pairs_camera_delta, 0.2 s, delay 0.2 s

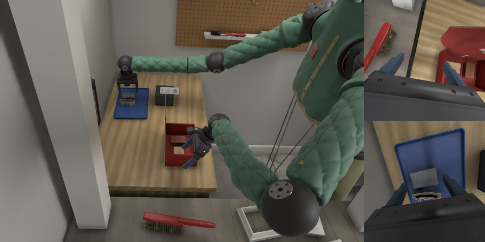R -324 -186 1707, -7 63 77, 99 -1 10, 91. L 15 145 1162, -61 63 48, -2 -62 78, 100. Base. Camera 1771, 6 -78 -62

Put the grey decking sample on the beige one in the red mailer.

R: position x=-4 y=+32 z=+26 rotation rx=+0.1 ry=-0.3 rz=-0.4 | L: position x=+0 y=+0 z=+0 rotation rx=+0.1 ry=+0.0 rz=+0.0 | base forward=+0 left=+0 turn_left=+0.0
